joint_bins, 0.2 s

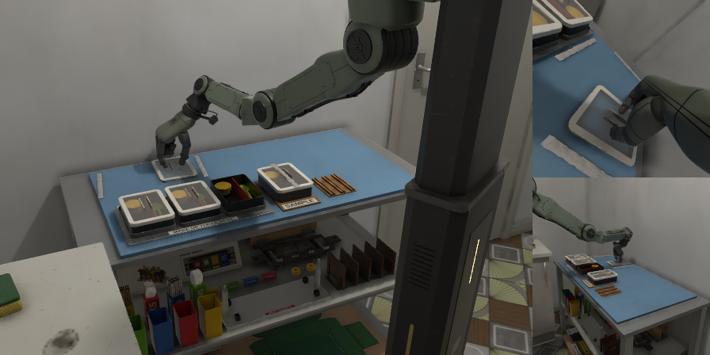R joints 15 50 40 35 -76 -82, 802 -68 861, 10 -6 -99, 49 87 0, 18, tips 20 30 149, 20 82 150, 8 52 90, -14 48 80. Torso joints 644. Base. Camera -414 986 1599, 55 -70 -45, -78 -62 1

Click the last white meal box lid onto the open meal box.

128 127 129 128 128 128 33 128 131 128 128 126 128 128 128 128 128 128 128 128 128 128 128
